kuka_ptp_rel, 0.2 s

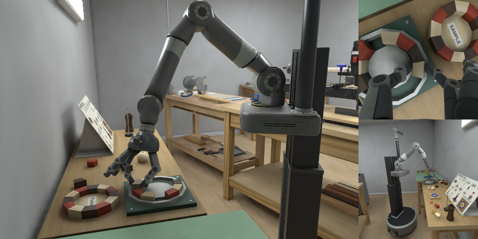R joints -16 43 16 112 21 15 1, 521 341 931, 10 35 -93, 100 -6 8, 32, tips 0 -30 176, 30 113 167, 0 26 178, -30 113 165. Torso joints 875. Base. Camera 156 1220 1366, 22 -95 -22, -97 -22 -2

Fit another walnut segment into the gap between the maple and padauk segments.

PTP_REL {A1 -0.33, A2 -0.73, A3 -0.34, A4 -0.07, A5 -0.25, A6 0.87, A7 0.16}
GRIP(50.7)
SET_thumb({thumb_x 0.0, thumb_y -7.7, thumb_z 0.0})
SET_index({index_x 0.0, index_y 9.6, index_z -6.9})
SET_middle({middle_x 0.0, middle_y 10.1, middle_z 0.0})
SET_ring({ring_x 0.0, ring_y 7.3, ring_z -5.2})
